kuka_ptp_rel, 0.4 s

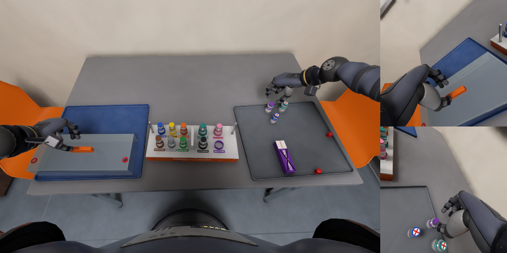R joints 79 57 -102 72 123 -40 -53, 602 -349 824, 0 1 -100, 67 75 1, 14, tips 15 27 124, 15 68 125, 6 43 74, -10 40 66, -21 39 60. L joints 27 99 -59 133 35 -38 66, 386 379 865, 0 0 -100, -100 0 0, 26, tips 15 -26 124, 24 -67 125, 7 -67 126, -10 -40 66, -21 -39 60. Torso joints 678. Base. Head -1 58. Camera 120 -1 1375, 53 0 -85, -1 -100 0

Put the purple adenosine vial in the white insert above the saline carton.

R: PTP_REL {A1 -0.27, A2 -0.45, A3 0.30, A4 -1.24, A5 0.39, A6 -0.64, A7 -0.76}
R: GRIP(13.8)
L: PTP_REL {A1 0.01, A2 -0.10, A3 0.08, A4 0.01, A5 0.08, A6 -0.16, A7 -0.08}
